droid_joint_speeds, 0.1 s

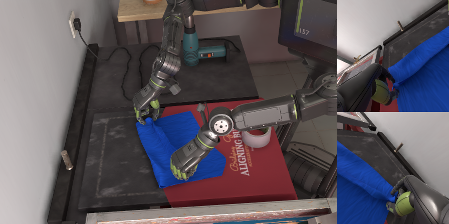R joints 70 60 -87 96 44 -64 75, 540 -362 26, -4 1 -100, 90 -44 -4, 11, tips 15 29 124, 16 65 125, 7 44 69, -10 40 61, -22 39 55. L joints 77 -6 -95 42 -115 43 -150, 643 -101 28, 3 -1 -100, -88 48 -3, 9, tips 15 -30 124, 16 -65 125, 6 -43 69, -10 -41 61, -21 -39 56. Torso joints 397. Camera 1164 428 946, -50 -55 -66, -68 72 -8

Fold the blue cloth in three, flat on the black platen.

[0.21, 0.06, -0.24, 0.17, 0.04, -0.03, 0.14, 0.78, 0.000, 0.000, 0.000, 0.000, 0.000, 0.000, 0.000, 0.000, 0.000, 0.001, 0.002, 0.012, 0.000, 0.000, 0.000, 0.07, 0.18, -0.04, 0.38, -0.11, 0.09, 0.25, 0.78, 0.000, 0.000, 0.000, 0.000, 0.000, 0.000, 0.000, 0.000, 0.000, 0.000, 0.000, 0.000, 0.000, 0.000, 0.000, -0.003]
